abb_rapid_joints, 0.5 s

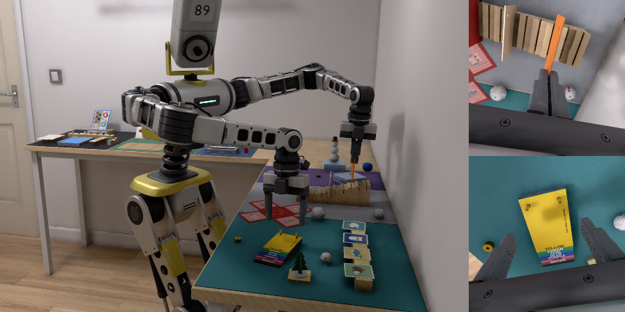R joints 89 25 -101 91 -94 80 -36, 470 -91 77, 4 -5 -100, 98 21 3, 82. L joints 111 54 -117 90 105 -82 -31, 474 311 159, -4 -2 -100, 89 45 -5, 1. Torso joints 398. Base. Camera 1053 -1014 512, -62 75 -24, 77 63 0
T_ROB_R: MoveAbsJ [89.4,25.1,-101.3,90.6,-93.8,79.9,-35.6], vmax, fine, tool0;
T_ROB_R: g_MoveTo 82.1;
T_ROB_L: MoveAbsJ [111.1,53.6,-116.9,89.7,104.9,-82.0,-31.4], vmax, fine, tool0;
T_ROB_L: g_MoveTo 1.0;
Set_torso [398.2];
Set_base [0.0,0.0,0.0];

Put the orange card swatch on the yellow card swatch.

T_ROB_R: MoveAbsJ [98.4,25.4,-95.0,112.7,-101.7,78.0,-21.1], vmax, fine, tool0;
T_ROB_L: MoveAbsJ [107.7,42.2,-112.0,80.7,121.8,-90.8,-27.2], vmax, fine, tool0;
T_ROB_L: g_MoveTo 0.0;
Set_base [-0.2,0.0,0.0];
